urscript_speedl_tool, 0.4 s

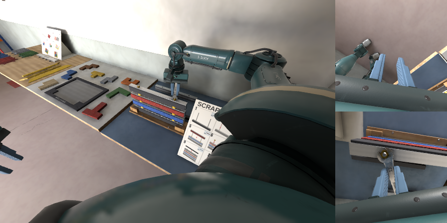R 38 382 514, -1 100 0, -99 -1 14, 14. L -439 345 134, 2 100 1, -1 -1 100, 26. Base. Camera 604, 0 71 70, 100 0 0

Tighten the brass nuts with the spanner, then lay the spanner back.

speedl(in_tool([0.000, -0.006, 0.001, 0.01, 0.00, 0.16]), a=5) # right
rq_move(255) # right
speedl(in_tool([0.000, 0.000, 0.000, 0.00, 0.00, 0.00]), a=5) # left
rq_move(196) # left
set_base([0.000, 0.000, 0.000])
